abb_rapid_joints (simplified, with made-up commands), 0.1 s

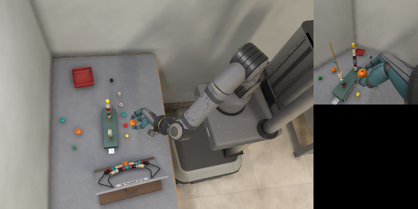R joints -26 17 2 125 104 -54 9, 486 46 915, 67 0 -74, 0 -100 0, 12, tips 13 21 104, 13 54 105, 6 38 53. Torso joints 510. Base. Camera 603 432 1959, -19 -38 -90, -97 22 11
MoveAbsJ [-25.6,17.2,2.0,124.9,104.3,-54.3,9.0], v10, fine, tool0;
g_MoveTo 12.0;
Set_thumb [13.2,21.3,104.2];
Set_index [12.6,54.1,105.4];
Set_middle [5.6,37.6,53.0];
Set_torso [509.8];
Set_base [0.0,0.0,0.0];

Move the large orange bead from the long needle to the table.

MoveAbsJ [-29.5,26.8,-0.9,127.2,97.3,-51.7,23.4], v400, fine, tool0;
g_MoveTo 0.0;
Set_thumb [13.8,32.4,101.5];
Set_index [14.2,43.6,102.5];
Set_middle [5.6,37.7,52.9];
Set_base [0.0,0.1,0.0];
